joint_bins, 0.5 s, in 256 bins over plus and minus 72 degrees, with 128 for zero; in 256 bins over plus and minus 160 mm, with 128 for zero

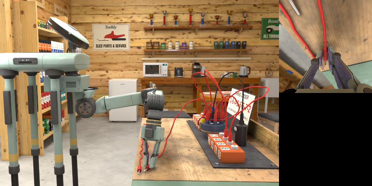R joints -4 99 86 96 -105 -78 21, 574 -433 23, -10 -24 -96, 92 -40 0, 15. Torso joints 557. Base. Camera 563 -1468 432, -3 99 -12, 100 3 0

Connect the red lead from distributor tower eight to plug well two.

130 140 120 113 117 104 162 0 129 128 128 128
